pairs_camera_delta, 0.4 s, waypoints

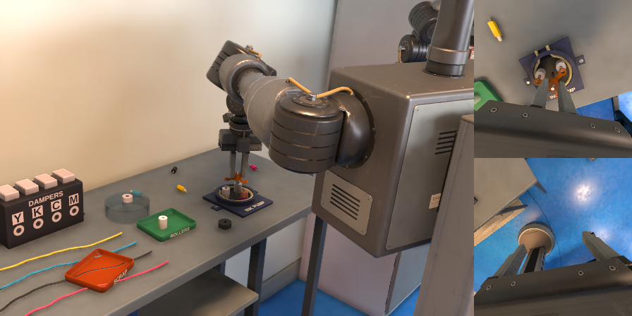R 444 -86 1494, -8 92 38, 86 -13 49, 110. L 2 40 1528, -8 92 38, 97 -1 23, 20. Base. Camera 700, 8 -92 -38

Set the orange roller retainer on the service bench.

R: position x=+0 y=+0 z=+0 | L: position x=-21 y=-32 z=-34 rotation rx=-0.1 ry=+0.0 rz=-0.1 grip=-6
